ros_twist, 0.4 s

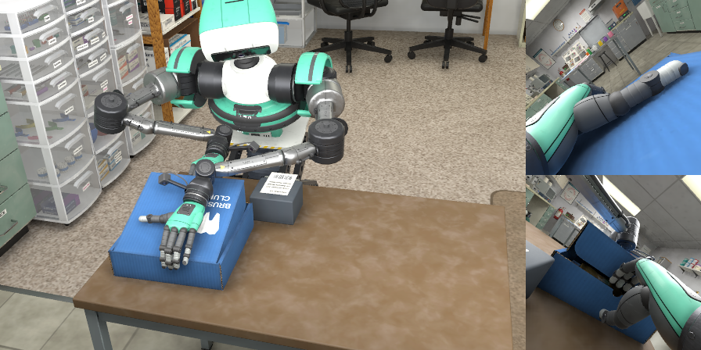R 513 0 69, 67 5 -74, 74 4 68, 51, tips 15 14 125, 21 80 125, 4 80 125, -13 79 121, -28 81 110. L 762 6 50, 38 -4 -92, -92 3 -38, 50, tips 122 -22 46, 19 -88 125, 4 -85 126, -13 -92 121, -33 -92 108. Base. Camera 1814 587 926, -83 -27 -49, -29 96 -5

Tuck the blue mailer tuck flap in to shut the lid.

right_twist: {linear: {x: -0.007, y: 0.002, z: -0.001}, angular: {x: 0.00, y: 0.00, z: 0.00}}
right_gripper: {position: 0.053}
right_thumb: {thumb_x: 0.000, thumb_y: 0.000, thumb_z: 0.000}
right_index: {index_x: 0.000, index_y: 0.000, index_z: 0.000}
right_middle: {middle_x: 0.000, middle_y: 0.000, middle_z: 0.000}
right_ring: {ring_x: 0.000, ring_y: 0.000, ring_z: 0.000}
right_little: {little_x: 0.000, little_y: 0.000, little_z: 0.000}
left_twist: {linear: {x: 0.000, y: -0.001, z: -0.002}, angular: {x: 0.00, y: -0.05, z: 0.00}}
left_gripper: {position: 0.054}
left_thumb: {thumb_x: 0.000, thumb_y: 0.000, thumb_z: 0.000}
left_index: {index_x: 0.000, index_y: 0.000, index_z: 0.000}
left_middle: {middle_x: 0.000, middle_y: 0.000, middle_z: 0.000}
left_ring: {ring_x: 0.000, ring_y: 0.000, ring_z: 0.000}
left_little: {little_x: 0.000, little_y: 0.000, little_z: 0.000}
cmd_vel: {linear: {x: 0.000, y: 0.000}, angular: {z: 0.000}}
